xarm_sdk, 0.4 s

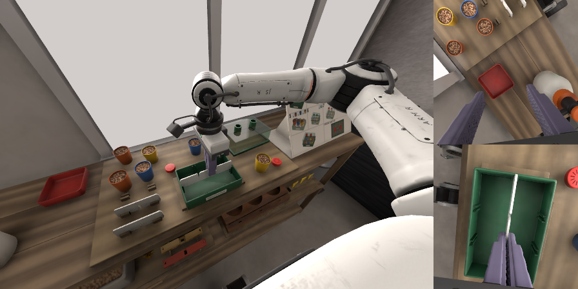R 426 -132 873, 0 0 -100, 100 5 0, 2. L 537 298 1118, 0 0 -100, -91 41 0, 70. Base. Camera 147 -33 1244, 69 -29 -66, -39 -92 0
right.set_servo_cartesian([425.7, -131.8, 872.9, -179.9, 0.0, 92.7])
right.set_gripper_position(13)
left.set_servo_cartesian([536.8, 297.7, 1118.0, 179.9, 0.1, -114.3])
left.set_gripper_position(462)
base.move(0.0, 0.0, 0.0)

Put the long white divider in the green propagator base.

right.set_servo_cartesian([425.9, -131.4, 849.1, -180.0, 0.0, 92.7])
right.set_gripper_position(146)
left.set_servo_cartesian([536.9, 297.7, 1117.9, 179.9, 0.1, -114.3])
